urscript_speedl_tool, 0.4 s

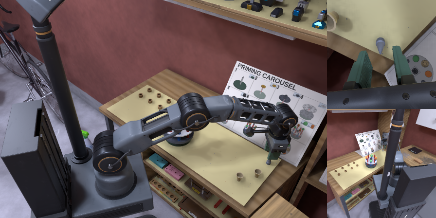R 410 847 744, -1 100 0, 3 0 100, 36. Base. Camera 922, -1 64 77, 100 2 0

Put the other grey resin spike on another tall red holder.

speedl(in_tool([-0.001, -0.004, 0.075, 0.00, 0.00, 0.00]), a=5)
rq_move(158)
set_base([0.000, 0.000, 0.000])
